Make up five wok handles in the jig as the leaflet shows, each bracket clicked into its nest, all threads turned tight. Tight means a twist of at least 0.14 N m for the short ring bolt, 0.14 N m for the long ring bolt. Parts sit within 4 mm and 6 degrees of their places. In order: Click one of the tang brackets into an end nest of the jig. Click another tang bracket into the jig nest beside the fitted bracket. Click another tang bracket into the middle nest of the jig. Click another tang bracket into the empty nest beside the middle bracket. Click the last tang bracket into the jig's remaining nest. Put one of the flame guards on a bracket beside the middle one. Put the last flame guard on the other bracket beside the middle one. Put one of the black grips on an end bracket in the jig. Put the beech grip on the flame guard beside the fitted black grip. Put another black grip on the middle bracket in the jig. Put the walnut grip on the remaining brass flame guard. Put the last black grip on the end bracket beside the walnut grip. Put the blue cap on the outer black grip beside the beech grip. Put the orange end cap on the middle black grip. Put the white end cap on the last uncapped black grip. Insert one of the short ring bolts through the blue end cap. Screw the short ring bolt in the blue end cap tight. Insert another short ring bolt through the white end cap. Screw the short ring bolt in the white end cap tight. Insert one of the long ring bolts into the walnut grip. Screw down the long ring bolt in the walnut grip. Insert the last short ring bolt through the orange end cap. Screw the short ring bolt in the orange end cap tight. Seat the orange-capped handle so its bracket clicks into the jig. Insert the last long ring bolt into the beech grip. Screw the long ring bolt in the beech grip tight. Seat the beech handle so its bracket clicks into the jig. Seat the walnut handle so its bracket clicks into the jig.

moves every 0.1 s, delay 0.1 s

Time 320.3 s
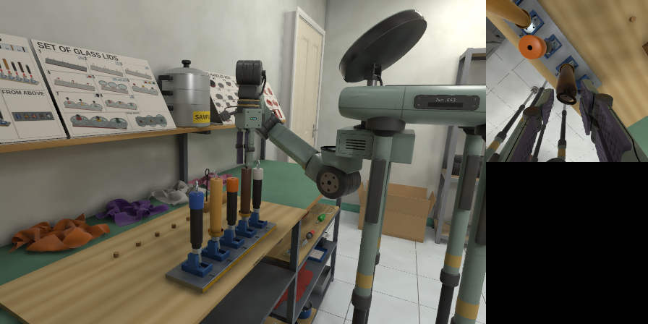C511 R503540466500600500455500589034e522519544

R500500500500446500500e499501499
R500500500500444500500e501499500
R500500500500444500500e502498501
R500500500500446500500e498502499
R500500500500444500500e497503499
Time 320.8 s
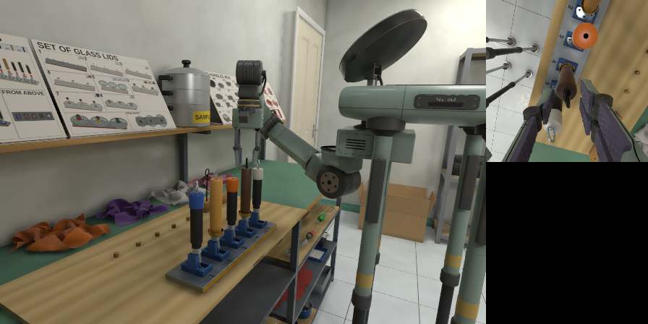C511 R503540466500600500400500507034e522519544

R500500500500445500500e500500500
R500500500500446500500e503497501
R500500500500446500500e503497501
R500500500500445500500e499501500
R500500500500446500500e497503499
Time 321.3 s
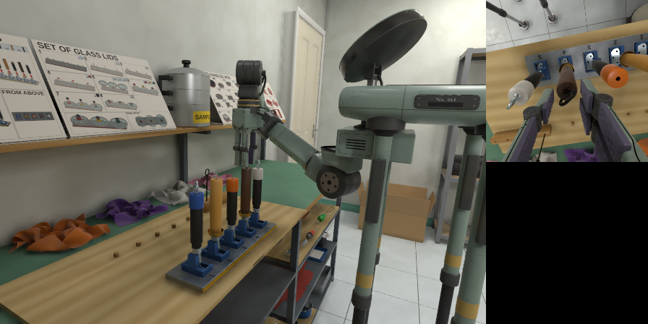C511 R503540466500600500453500412034e522519544

R500500500500445500500e499500499
R500500500500446500500e502498500
R500500500500446500500e502498500
R500500500500444500500e499501499
R500500500500444500500e493507498
